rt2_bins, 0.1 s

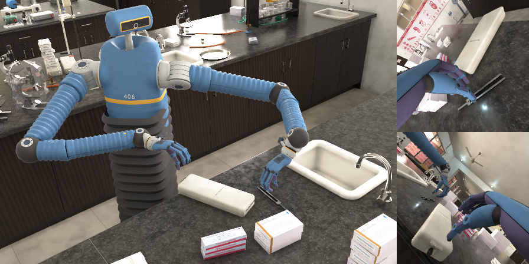R 416 319 125, 30 63 -72, 31 65 69, 63, tips 15 2 143, 23 80 142, 6 80 142, -10 81 137. L 469 713 68, 6 -6 -100, -63 78 -9, 32, tips 15 -17 145, 22 -63 141, 6 -65 142, -10 -67 137. Camera 1879 648 1125, -86 -15 -49, -14 99 -5

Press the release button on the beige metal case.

0 128 128 127 128 128 128 118 128 128 128 128 128 128 128 128 128 128 128 128 128 128 127 128 128 128 181 128 126 128 128 131 127 128 129 128 128 128 128
